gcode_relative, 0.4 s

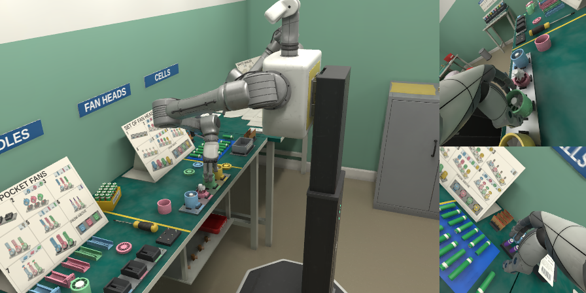R 573 -500 168, 0 0 -100, 96 26 1, 56, tips 13 15 134, 25 87 136, 7 87 136, -11 43 71. L 391 32 64, 1 0 -100, 40 -92 0, 58, tips 12 -13 134, 26 -87 135, 6 -88 135, -11 -44 67. Base. Camera -268 1404 863, 37 -84 -40, -92 -39 -4

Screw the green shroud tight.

T1 G91 G1 X0.0 Y0.0 Z0.0 A0.0 B0.0 C0.0 S56.3
T2 G91 G1 X-0.4 Y0.5 Z0.0 A0.5 B0.1 C48.2 S58.4
T2 M100 (ring) 0.0 -0.5 2.0
